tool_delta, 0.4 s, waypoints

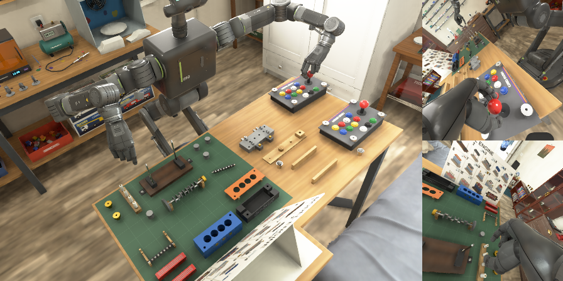R -339 741 696, 0 100 0, 37 0 -93, 19, tips 14 23 124, 15 71 126, 6 43 74, -10 41 66, -22 39 60. L 380 835 1240, 0 100 1, 80 -1 61, 39, tips 15 -20 125, 24 -73 126, 6 -74 126, -10 -40 66, -22 -39 59. Base. Camera 1735, -7 70 71, 99 10 0

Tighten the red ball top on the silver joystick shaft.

R499500500500500500499t500501500i500500501m500500500r500500499l500501499 L501499499501500398501t499501500i500501500m500501500l500500500 B500500500
